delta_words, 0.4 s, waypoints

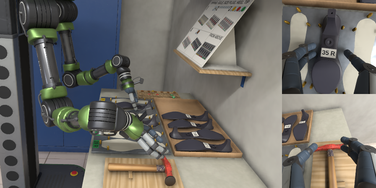R 99 408 676, 81 58 7, 7 3 -100, 56, tips 0 -37 146, 12 36 147, -12 36 147. L 11 487 1206, 37 92 13, 12 10 -99, 68, tips 0 46 145, 12 -39 146, -12 -40 146. Base. Camera 1321, 3 33 94, 100 -9 0

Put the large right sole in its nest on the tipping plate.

R right 0 close 1t500500500i500500500m500500500 L right 42 up 51 near 21 tipaway 0 close 5t500495500i500500500m500500500 B500500500
